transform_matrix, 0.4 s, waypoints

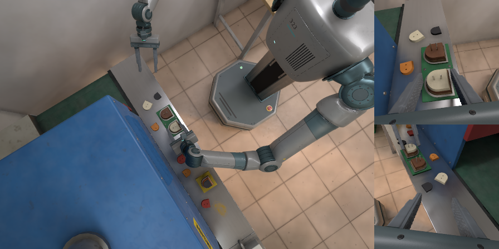R 594 -345 135, 39 56 -73, 82 -57 0, 68. L 641 -29 51, 1 -69 -72, -100 -1 0, 63. Base. Camera 640 79 1143, -6 -8 -100, -84 54 1
right matrix: 0.413 0.822 0.392 0.594 0.598 -0.569 0.564 -0.345 0.687 0.002 -0.727 0.135; gripper: 0.068
left matrix: 0.001 -1.000 0.006 0.641 -0.720 -0.005 -0.694 -0.029 0.694 -0.003 -0.720 0.051; gripper: 0.063
base: 0.000 0.000 0.000

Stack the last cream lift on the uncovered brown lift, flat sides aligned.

left matrix: 0.012 -1.000 0.014 0.641 -0.720 -0.018 -0.693 -0.028 0.693 -0.002 -0.720 0.060; gripper: 0.067
